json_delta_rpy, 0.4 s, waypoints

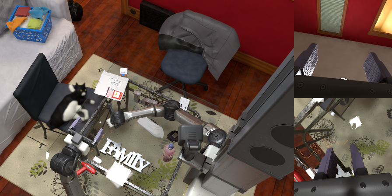R 659 -181 881, 36 -9 -93, -46 -89 -9, 30. L 555 98 1468, 0 -100 0, 100 0 0, 94. Base. Camera 191 420 2482, 19 -47 -86, -88 -46 6

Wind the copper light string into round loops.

{"right": {"position": {"x": 4.2, "y": 3.1, "z": -22.7}, "rotation": {"roll": 2.8, "pitch": 10.2, "yaw": -26.3}}, "left": {"position": {"x": 0.0, "y": 0.1, "z": 0.0}}, "base": {"forward": 0.0, "left": 0.1, "turn_left": 0.0}}
